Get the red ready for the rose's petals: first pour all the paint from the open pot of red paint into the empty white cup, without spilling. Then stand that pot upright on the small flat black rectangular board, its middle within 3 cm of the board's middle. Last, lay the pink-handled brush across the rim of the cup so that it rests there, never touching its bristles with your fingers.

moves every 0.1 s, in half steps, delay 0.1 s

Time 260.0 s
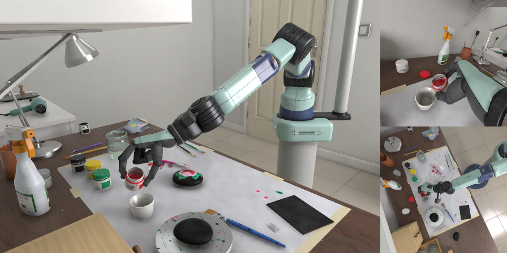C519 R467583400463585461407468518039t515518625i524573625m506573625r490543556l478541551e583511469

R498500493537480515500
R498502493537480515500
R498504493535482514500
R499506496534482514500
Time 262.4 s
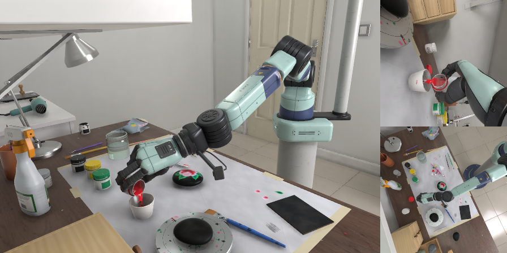C519 R466584395430568524443468424039t515518625i524573625m506573625r490543556l478541551e581520466

R507502490535480514500
R507502490537480515500
R507502490537480515500
R507502490535480514500
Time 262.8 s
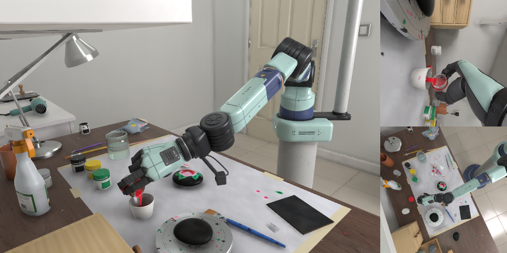C519 R467584393422556528455482413039t515518625i524573625m506573625r490543556l478541551e582521465

R509502490535480514500
R509502492537480515500
R508502494537480515500
R508502494537480515500
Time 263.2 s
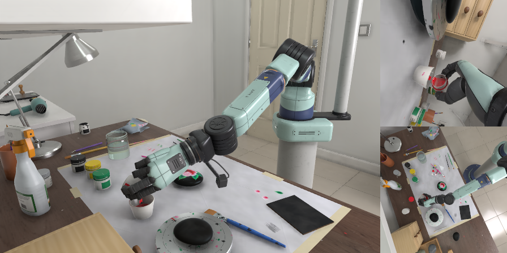C519 R468584391414541529468500405039t515518625i524573625m506573625r490543556l478541551e583522465

R508502494535480514500
R505502495535482514500
R505502497532484513500
R505504497526486510500
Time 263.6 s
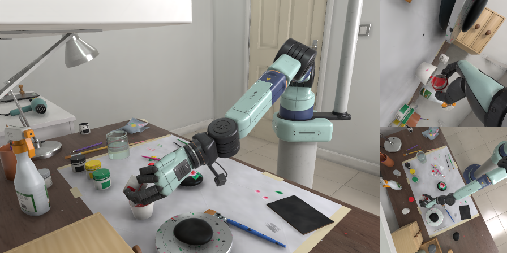C519 R469583390407526526479520404039t515518625i524573625m506573625r490543556l478541551e584522464

R502502499519490507500
R501500498512494503500
R500500500
hold
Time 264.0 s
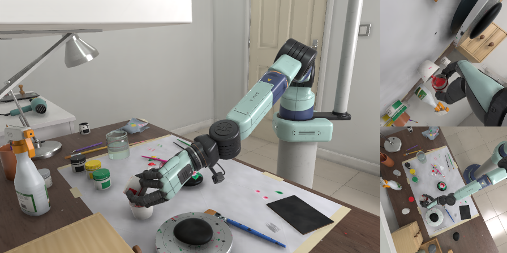C519 R470584389404518522484532407039t515518625i524573625m506573625r490543556l478541551e584522464

hold
hold
hold
hold
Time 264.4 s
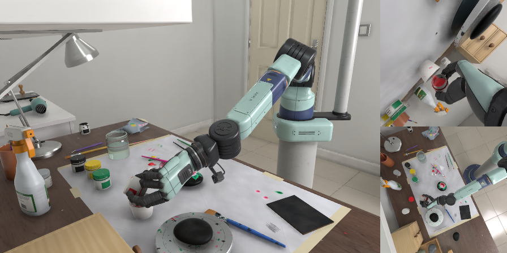C519 R470584390404518522484532407039t515518625i524573625m506573625r490543556l478541551e584522464

hold
hold
hold
hold
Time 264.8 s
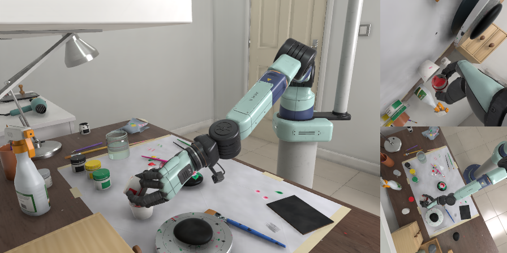C519 R470584390404518522484532407039t515518625i524573625m506573625r490543556l478541551e584522464

hold
hold
hold
hold
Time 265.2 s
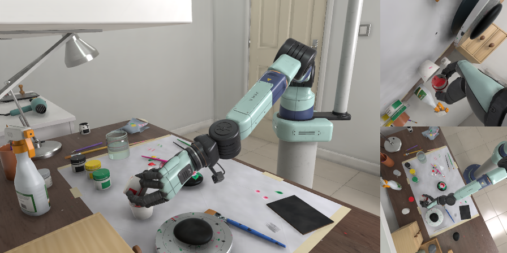C519 R470584390404518522484532407039t515518625i524573625m506573625r490543556l478541551e584522464

hold
hold
hold
hold
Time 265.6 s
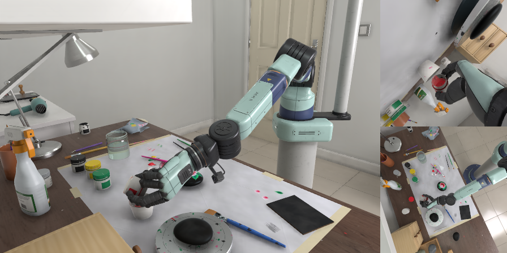C519 R470584390404518522484532407039t515518625i524573625m506573625r490543556l478541551e584522464

hold
hold
hold
hold
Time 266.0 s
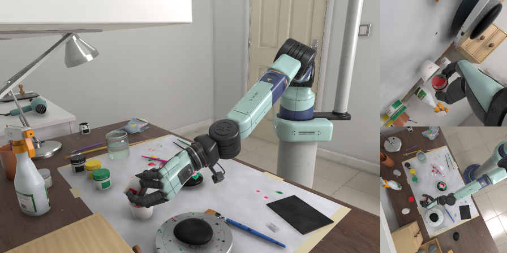C519 R470584390404518522484532407039t515518625i524573625m506573625r490543556l478541551e584522464

hold
hold
hold
R500500500496502499500
